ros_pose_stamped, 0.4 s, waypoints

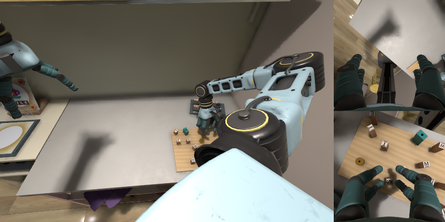R 198 -483 878, -44 16 -88, 34 94 0, 26, tips 19 -21 131, 19 21 131, -19 21 131, -19 -21 131. L 513 -31 1225, 0 0 -100, 0 -100 0, 112, tips 19 66 131, 19 -66 131, -19 -66 131, -19 66 131. Base. Camera 105 -60 1460, 44 -48 -76, -74 -68 0
right_pose: {position: {x: 0.1979, y: -0.4827, z: 0.8780}, orientation: {x: -0.167, y: -0.956, z: -0.041, w: 0.239}}
right_gripper: {position: 0.0260}
right_thumb: {thumb_x: 0.0186, thumb_y: -0.0213, thumb_z: 0.1311}
right_index: {index_x: 0.0186, index_y: 0.0209, index_z: 0.1309}
right_middle: {middle_x: -0.0186, middle_y: 0.0209, middle_z: 0.1308}
right_ring: {ring_x: -0.0186, ring_y: -0.0208, ring_z: 0.1307}
left_pose: {position: {x: 0.5131, y: -0.0310, z: 1.2252}, orientation: {x: -1.000, y: 0.000, z: 0.001, w: 0.001}}
left_gripper: {position: 0.1117}
left_thumb: {thumb_x: 0.0186, thumb_y: 0.0661, thumb_z: 0.1310}
left_index: {index_x: 0.0186, index_y: -0.0661, index_z: 0.1310}
left_middle: {middle_x: -0.0186, middle_y: -0.0661, middle_z: 0.1310}
left_ring: {ring_x: -0.0186, ring_y: 0.0661, ring_z: 0.1310}
base: {forward: 0.0000, left: 0.0000, turn_left: 0.000}

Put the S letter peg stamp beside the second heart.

right_pose: {position: {x: 0.1976, y: -0.4825, z: 0.8613}, orientation: {x: -0.161, y: -0.956, z: -0.040, w: 0.241}}
right_thumb: {thumb_x: 0.0186, thumb_y: -0.0216, thumb_z: 0.1303}
right_index: {index_x: 0.0186, index_y: 0.0215, index_z: 0.1308}
right_middle: {middle_x: -0.0186, middle_y: 0.0212, middle_z: 0.1309}
right_ring: {ring_x: -0.0186, ring_y: -0.0208, ring_z: 0.1305}
left_pose: {position: {x: 0.5136, y: -0.0310, z: 1.2250}, orientation: {x: -1.000, y: 0.000, z: 0.001, w: 0.000}}
base: {forward: 0.0001, left: 0.0000, turn_left: 0.000}
